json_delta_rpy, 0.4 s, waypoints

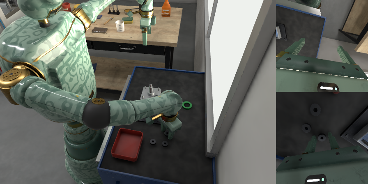R 551 -120 18, -1 0 -100, -72 69 0, 40. L 376 333 222, 0 0 -100, 0 100 0, 110. Base. Camera 575 -636 795, -19 68 -71, 97 22 -5

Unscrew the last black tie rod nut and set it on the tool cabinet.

{"right": {"position": {"x": -4.9, "y": 6.3, "z": 55.9}, "rotation": {"roll": 0.0, "pitch": 0.0, "yaw": -36.0}}, "left": {"position": {"x": -0.2, "y": 0.0, "z": 0.1}}, "base": {"forward": 0.0, "left": 0.1, "turn_left": 0.0}}
